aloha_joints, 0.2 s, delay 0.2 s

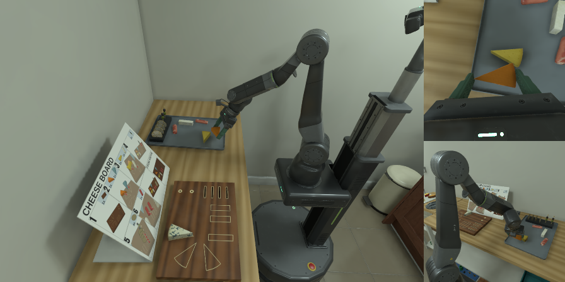R joints 23 24 102 31 32 -56, 491 -176 74, 50 8 -86, 18 -98 1, 83. Torso joints 412. Base. Camera 516 774 782, 0 -78 -63, -100 -2 2
[0.396, 0.412, 1.785, 0.542, 0.551, -0.984, 0.76, 0.412, 0.000, 0.000, 0.000]

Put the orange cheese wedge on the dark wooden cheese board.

[0.195, 0.399, 1.751, 0.601, 0.702, -1.220, 0.72, 0.412, 0.000, 0.000, 0.000]
